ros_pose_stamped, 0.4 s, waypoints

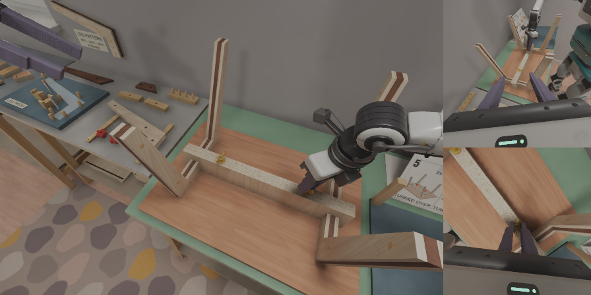R 413 -223 124, 17 6 -98, 33 -94 0, 17. L 513 288 411, 3 -82 -57, -100 -3 0, 66. Base. Head 0 50. Camera 147 0 594, 65 0 -76, 0 -100 0
right_pose: {position: {x: 0.4131, y: -0.2233, z: 0.1238}, orientation: {x: -0.982, y: -0.167, z: -0.087, w: 0.015}}
right_gripper: {position: 0.0169}
left_pose: {position: {x: 0.5131, y: 0.2876, z: 0.4109}, orientation: {x: 0.636, y: -0.618, z: 0.333, w: 0.321}}
left_gripper: {position: 0.0658}
base: {forward: 0.0000, left: 0.0000, turn_left: 0.000}
head: {pan: -0.001, tilt: 0.868}

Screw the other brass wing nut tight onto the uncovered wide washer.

right_pose: {position: {x: 0.4129, y: -0.2234, z: 0.1183}, orientation: {x: -0.991, y: -0.100, z: -0.088, w: 0.008}}
right_gripper: {position: 0.0003}
left_pose: {position: {x: 0.5131, y: 0.2879, z: 0.4111}, orientation: {x: 0.636, y: -0.618, z: 0.333, w: 0.321}}
head: {pan: -0.004, tilt: 0.867}
